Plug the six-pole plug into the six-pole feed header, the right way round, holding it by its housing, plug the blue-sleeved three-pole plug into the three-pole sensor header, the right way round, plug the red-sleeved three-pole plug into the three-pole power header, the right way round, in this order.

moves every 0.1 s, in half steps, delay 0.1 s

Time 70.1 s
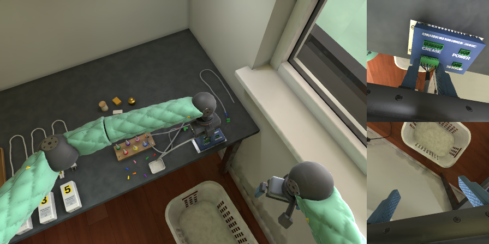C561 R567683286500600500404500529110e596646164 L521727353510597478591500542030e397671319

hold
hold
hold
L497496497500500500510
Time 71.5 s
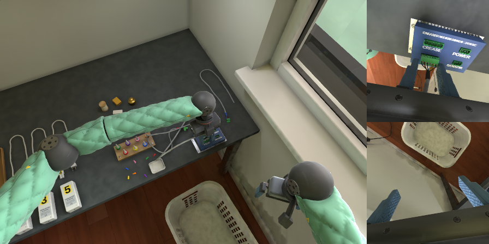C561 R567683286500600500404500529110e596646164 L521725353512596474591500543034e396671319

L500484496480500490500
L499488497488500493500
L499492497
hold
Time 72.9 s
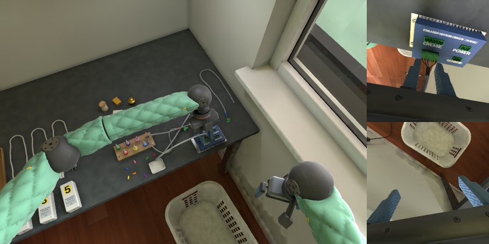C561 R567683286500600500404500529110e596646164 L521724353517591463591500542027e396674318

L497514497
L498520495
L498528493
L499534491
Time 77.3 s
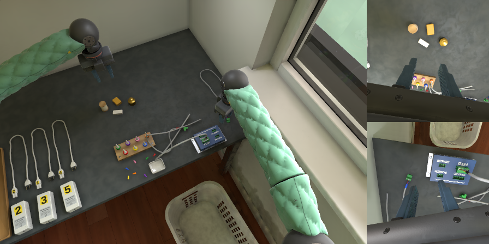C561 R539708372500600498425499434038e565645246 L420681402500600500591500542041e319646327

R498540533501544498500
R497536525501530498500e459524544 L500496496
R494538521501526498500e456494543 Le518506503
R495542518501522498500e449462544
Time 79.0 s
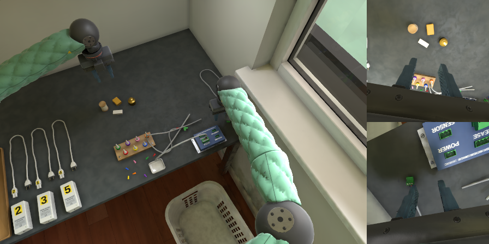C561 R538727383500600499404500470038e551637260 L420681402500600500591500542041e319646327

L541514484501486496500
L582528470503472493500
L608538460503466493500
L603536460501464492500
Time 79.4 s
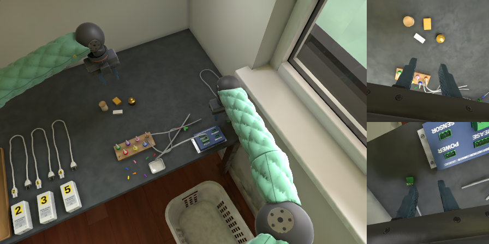C561 R538727382500600499404500471038e551637260 L428684399502600501586498551041e323648328

R499496497 L601536460501464492500
L601536460504464491497
L601538462503466493500
L598540463501466492494
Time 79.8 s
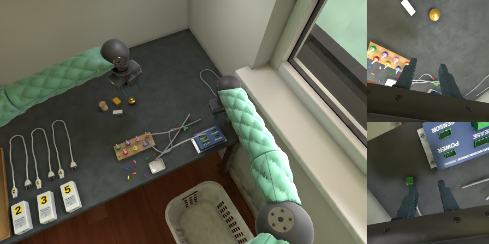C561 R538727383500600499404499470038e551637260 L450692391507600503570493571038e334653330

L600544463501466492500
L595546464503466493494
L595546464504466491500
L590544466504466491496
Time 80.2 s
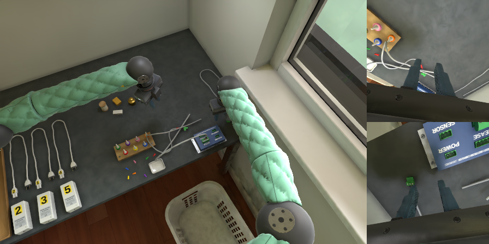C561 R538727382500600499404499471038e551637260 L470702384511599506550489586026e348658330

L586548467503468493500
L578548470503472493500
L566550474502478494500
L555552478500480494500
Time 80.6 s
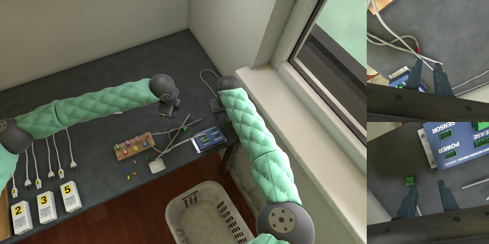C561 R538727382500600499404499470038e551637260 L489712378514598511529485595022e361664329

L551556479500482494500
L545550483501482496500
L529532486
hold
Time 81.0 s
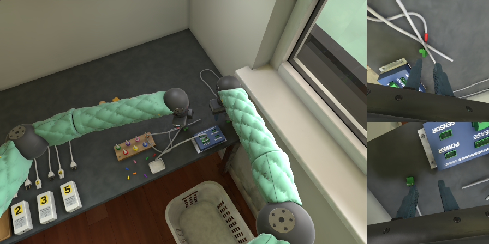C561 R538727382500600499404499471038e551637260 L500724374515598514515484598022e371670326

L496496499501500498500
hold
L498498499501500498497
L499512497504498500500
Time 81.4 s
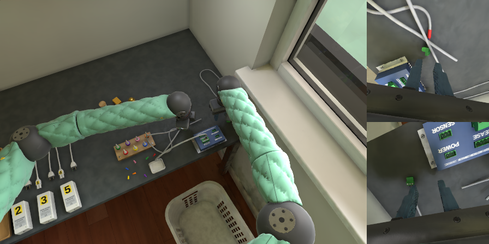C561 R538727382500600499404499471038e551637260 L501726373516598514513484598022e372671326

L499528497506498500500
L498532499
L499528502503500499500
L501520503503500499500
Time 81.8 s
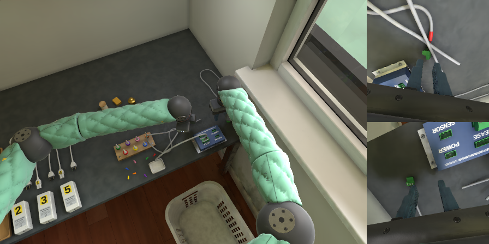C561 R538727382500600499404499471038e551637260 L502731373516597517512481597019e372673326

L502518501
hold
L498500499
hold
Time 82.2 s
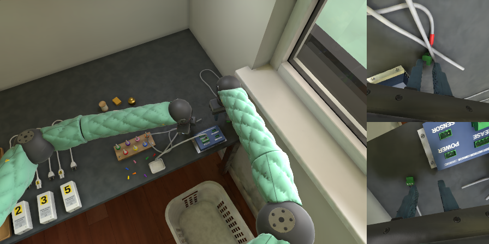C561 R538727382500600499404499470038e551637260 L502735374516597518512480597019e372676325

L496496499500500500481
hold
hold
hold
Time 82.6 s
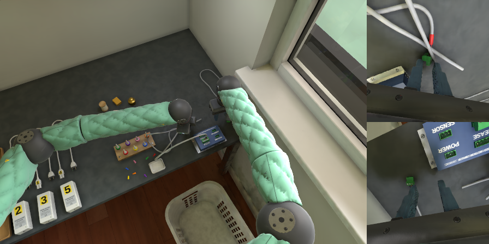C561 R538727382500600499404499471038e551637260 L502735374516597518512480597013e372676325

hold
L498496499
hold
hold
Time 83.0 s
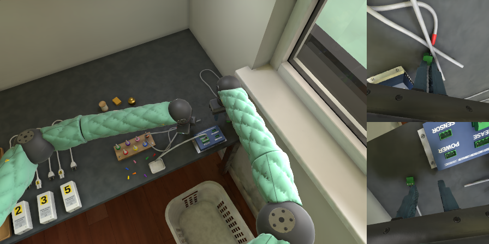C561 R538727382500600499404499471038e551637260 L502735374516597518512480597006e372676325

hold
hold
hold
L499494497
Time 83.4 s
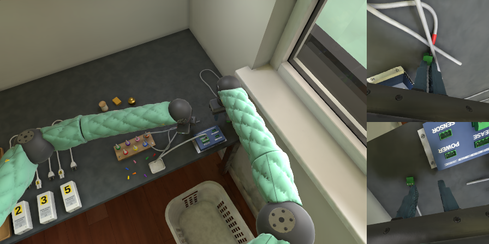C561 R538727382500600499404499471038e551637260 L502735374516597518512480597006e372676325

hold
hold
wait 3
L497482503
L497464507501500498500
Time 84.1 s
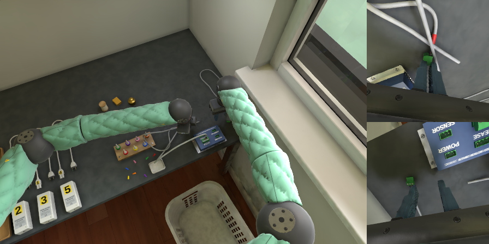C561 R538727382500600499404499471038e551637260 L502735374516597518512480597006e372675325

L494450515502502494500
L492444521504504489500
L489440528506504485500
L487436534506504485500
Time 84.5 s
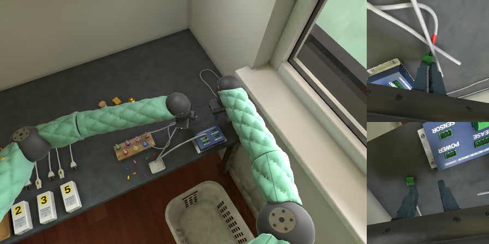C561 R538727382500600499404499470038e551637260 L502726377520596519513478597006e370672326

L480432540506506483500
L476430540506506483500
L469426542506506483500e470486506
L469428537506506483500
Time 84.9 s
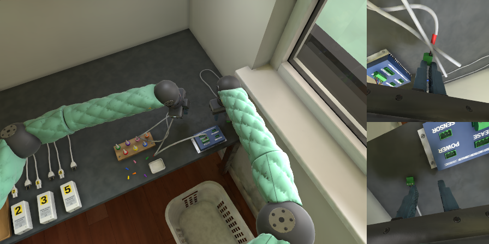C561 R538727382500600499404499471038e551637260 L498713385531592523513472595006e362669328

L463422539507504481500
L460420536507504481500
L453416533506506483500
L448414529508506484500
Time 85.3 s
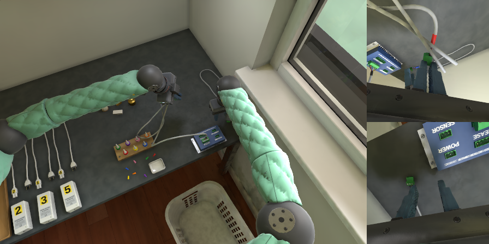C561 R538727382500600499404499471038e551637260 L492698393543587525513466593006e352665329

L444414528508504484500
L444414523508504484500
L439412519506504483500
L437414514506504485500
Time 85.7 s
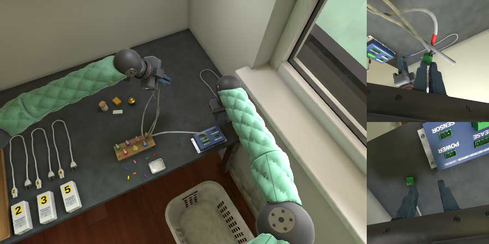C561 R538727382500600499404499471038e551637260 L481681399554580528512460591006e339662330

L434418511505504487500
L431414506507504488500
L428416502507502488500e447490493
L429416501506502490500e453488493
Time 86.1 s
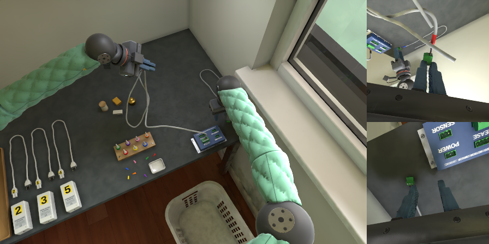C561 R538727382500600499404499471038e551637260 L468664402562572530510455589006e326660329

L429416501504504489500e458490492
L436424499504504489500e462494492
L456450502
L485482499
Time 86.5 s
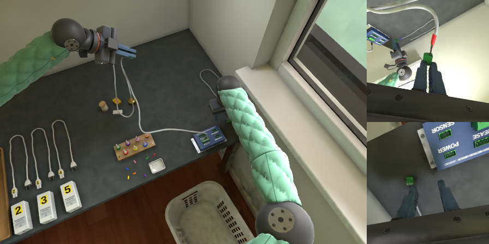C561 R538727382500600499404499471038e551637260 L453647402568566532507451587006e313656326

hold
R501498498 L503498497
hold
hold
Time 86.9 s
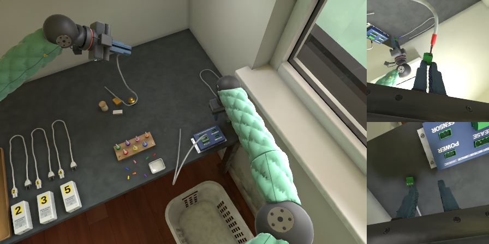C561 R538727383500600499404499470038e551637260 L452646403569565532507450587006e312656326

R499496497
L501496496
L501496496
hold
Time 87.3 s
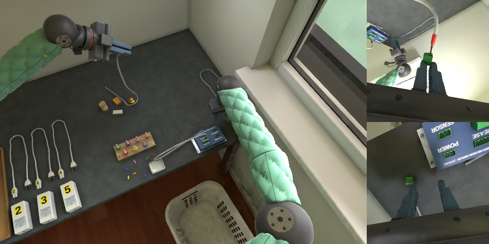C561 R538727383500600499404499470038e551637260 L452645402569565532507450586006e312655326

hold
hold
hold
hold
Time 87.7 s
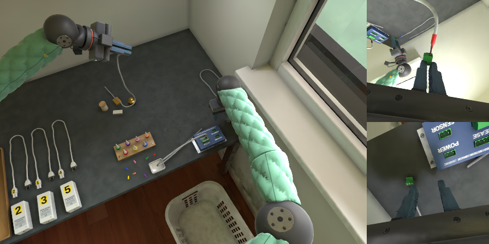C561 R538727383500600499404499471038e551637260 L452645402569565532507450587006e312655326

hold
R499496497
hold
hold
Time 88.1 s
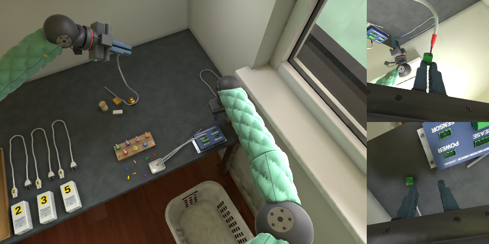C561 R538727383500600499404499471038e551637260 L452645402569565532507450586006e312655326

hold
hold
hold
hold
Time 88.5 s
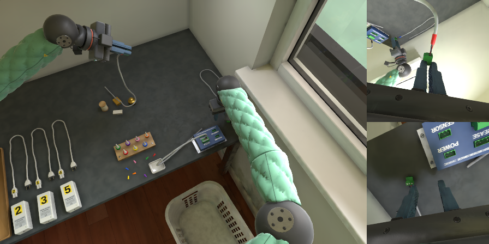C561 R538727383500600499404499471038e551637260 L452645402569565532507450586006e312655326

hold
hold
hold
hold
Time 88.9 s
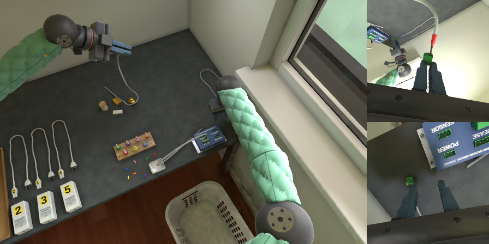C561 R538727383500600499404499471038e551637260 L452645402569565532507450587006e312655326

hold
hold
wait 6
R522508504501500496493
R541518510501498492488
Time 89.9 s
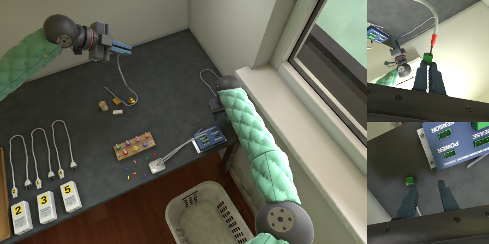C561 R538727383500600499404499471038e551637260 L452645402569565532507450587006e312655326

R548526510501498492500
R538526508502498494500
R523526502
R509524499 L500496496
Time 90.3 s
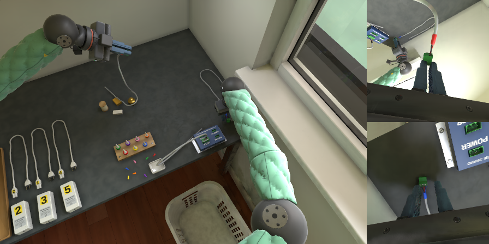C561 R546732385504600500405504469026e550641262 L452646402569565532507450587006e312655326

R501514498501500498500
hold
hold
R499496497500500500488
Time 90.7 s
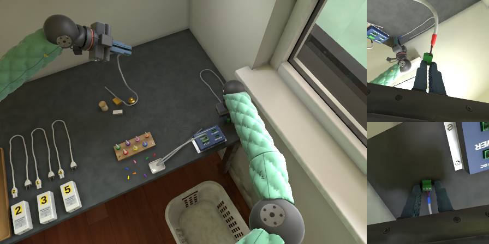C561 R547736385505600500405505469026e549643262 L452645402569565532507450586006e312655326

hold
hold
hold
hold
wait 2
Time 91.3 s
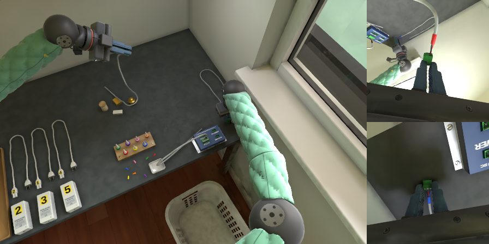C561 R547736385505600500405505469016e549643262 L452646402569565532507450587006e312655326

hold
hold
hold
R501494496
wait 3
R491496495496480500500
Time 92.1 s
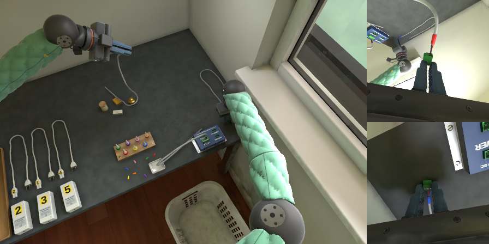C561 R548736385505600500405505469016e549643262 L452645402569565532507450586006e312655326

R485494494490458498500
R483494494484450496500
R483496494480452490500
R485496494476456484500
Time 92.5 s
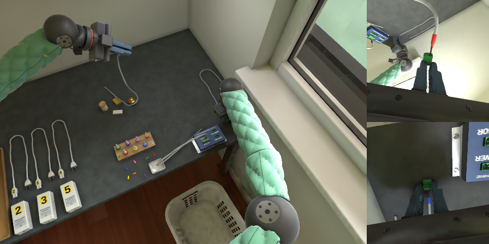C561 R545736384507600493417503444016e547643264 L452645402569565532507450586006e312655326

R485496494474458479500
R488494493471460474500
R488496493473464470500
R490494494474468467500e423534550
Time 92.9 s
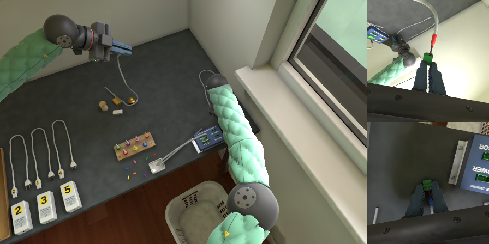C561 R543736383526594480437501422016e537643272 L452646402569565532507450587006e312655326

R491496495476472463500e425540544
R494498493475478460500e419550548
R495496496474484456500e413562548
R498498495475492454500
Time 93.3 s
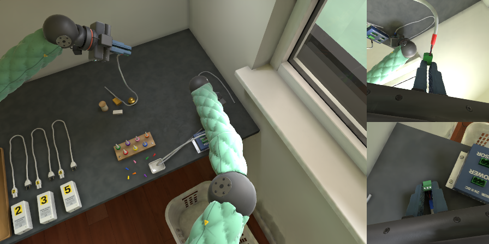C561 R541735383554579471453500412016e526645278 L452645402569565532507450587006e312656326

R500500496477498455492
R499494497486500469492
R500494496496500488492
hold
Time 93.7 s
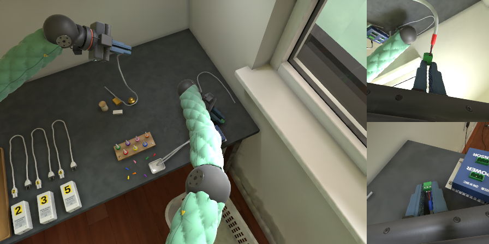C561 R541735383572559463455500411015e513652285 L452646403569565532507450587006e312656326

R502498494 L504494495
hold
R501500498 L501498498
hold
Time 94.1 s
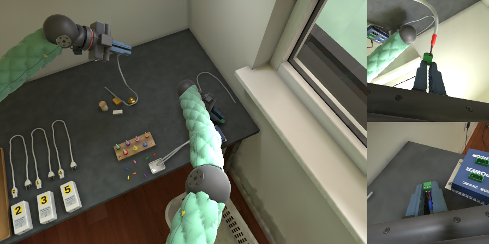C561 R541735383572559464455500411015e513652285 L452645402569565532507450587006e312656326

hold
L501496496
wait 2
R500472496502490505500
R500446494505478515500
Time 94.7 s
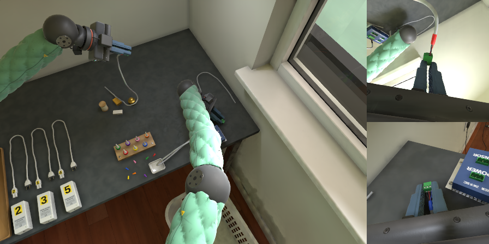C561 R541735383572559463455500411015e513652285 L452646402569565532507450587006e312656326

R503426493508464524500
R501430487507454533500e594442444
R497434486505446536500e608462430 L501496496
R496444483502446539500e600478429
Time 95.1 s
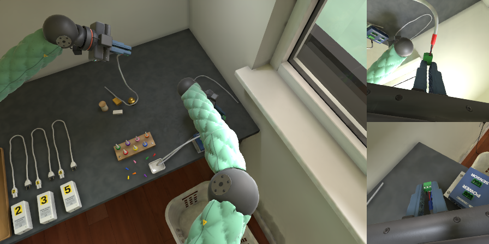C561 R540724382569570483477499403015e529635276 L452645402569565532507450586006e312656326

R494456483500448539500
R492454482498446538500 L500498500
R492464477494444538500
R490470475488444536500
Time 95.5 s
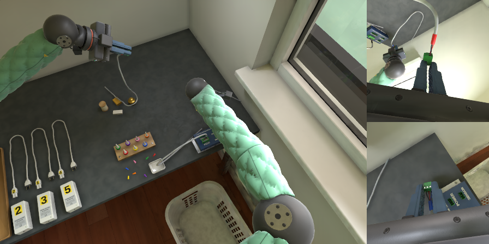C561 R539714379550586506515498401015e550628259 L452646402569565532507450587006e312656326

R490482475484446535500
R490490477483448534500
R490494475481448533500
R489494474478446530500
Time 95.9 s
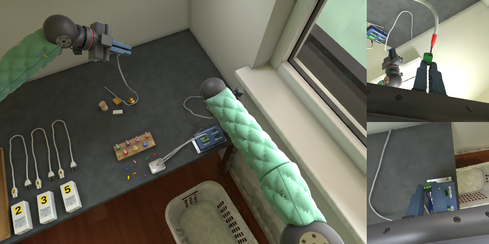C561 R537710374523597511552497415015e561630248 L452645402569565532507450586006e312656326

R487494472475446527500 L499496497
R487494473472448523500
R489496474471448521500
R489498474468446517500e460522549
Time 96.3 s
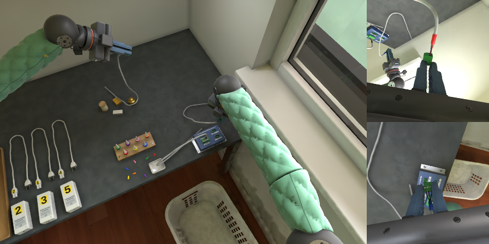C561 R535709369502600498581498441015e564635247 L452645402569565532507450586006e312656326

R490496477466446515500e447510559
R489494479463446512500e436510565
R490496481463446507500
R491498484464446505500
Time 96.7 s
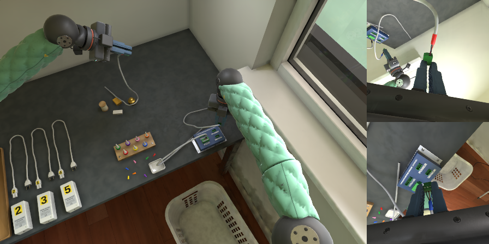C561 R533710365495596474597498476015e557636254 L452646402569565532507450586006e312656326

R494506487463446501500
R496518488462446498500
R497532492463446496500e408530572
R498544495465450495500e406534571
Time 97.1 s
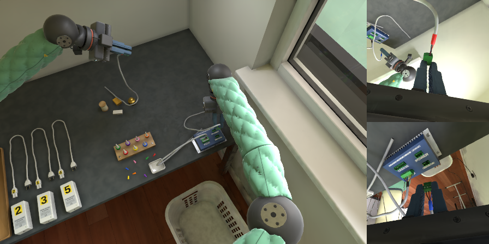C561 R532712362508586450599499515015e546639265 L452645402569565532507450587006e312656326

R499544497478464496500e430542553
R501542498489480496500e451550537
R503524497496492499500e467540526
Re471526521
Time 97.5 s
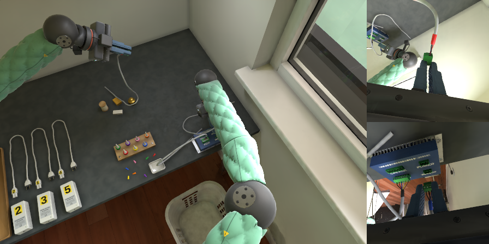C561 R532721362524576440592502540015e536643273 L452646402569565532507450587006e312656326

R501498496 L501496496
hold
hold
hold
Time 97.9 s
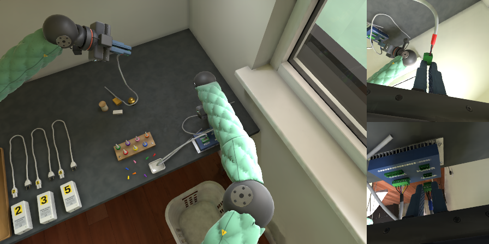C561 R532722362525576440591502541015e535643273 L452645402569565532507450586006e312656326

hold
R501500496
hold
hold
hold
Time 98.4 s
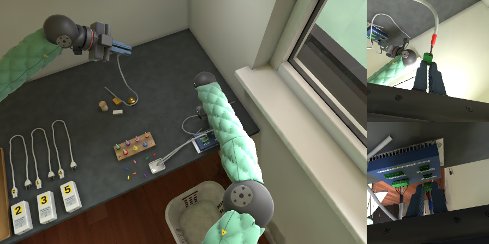C561 R532723362525576440591502541015e535644273 L452645402569565532507450587006e312656326

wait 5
R501506496
R503514497498498499500
R503512497
R501504498500500500500
hold
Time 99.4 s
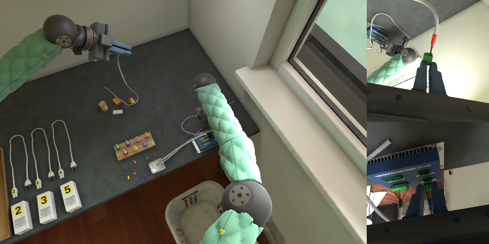C561 R532725362526575439591503542015e534645274 L452646402569565532507450587006e312656326

hold
hold
hold
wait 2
R501500498
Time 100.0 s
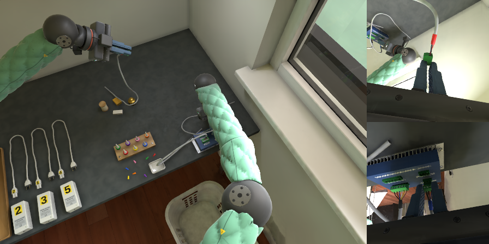C561 R532725362525575439591502541015e535645273 L452645402569565532507450587006e312656326

R501502498499500502500
R501504496
R502504494
R500506494
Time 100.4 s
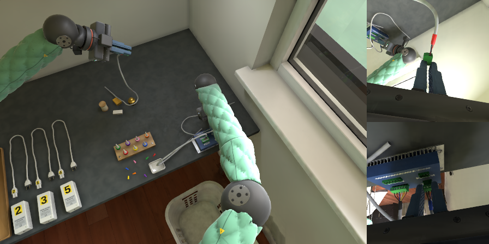C561 R532726362525575439591503541015e534646274 L452645402569565532507450587006e312656326

R502508494
R503510493
R503512493
hold
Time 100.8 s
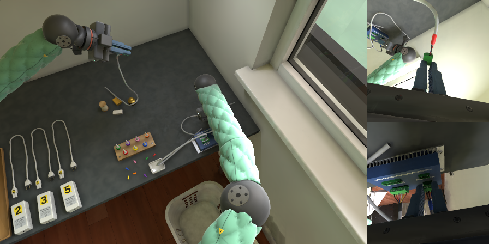C561 R532726362525575439591503541015e534646274 L452645402569565532507450586006e312656326

hold
R500504494
R500498496
hold
